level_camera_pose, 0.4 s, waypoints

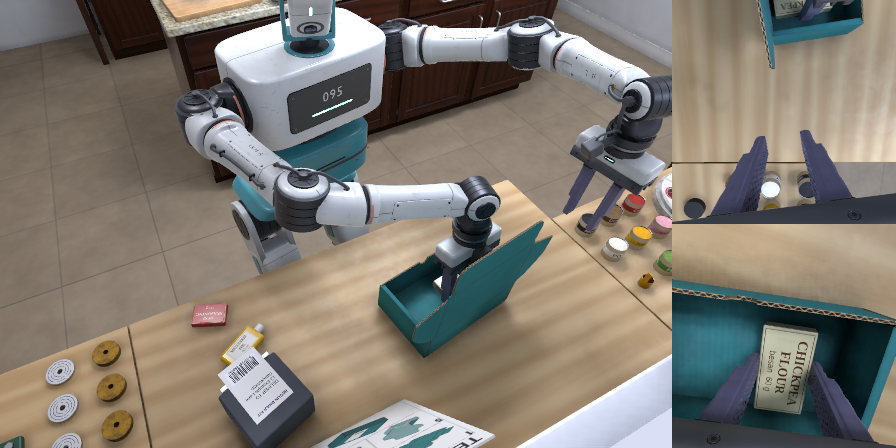R 252 807 516, 6 99 -8, 83 0 56, 57. L 466 640 579, 0 100 0, -56 0 83, 40. Base. Camera 826, -1 75 66, 100 1 0
R563702379506599492583500556057 L616660395500600500444500583040 B500500500

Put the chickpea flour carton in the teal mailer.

R563702379506599491583500556078
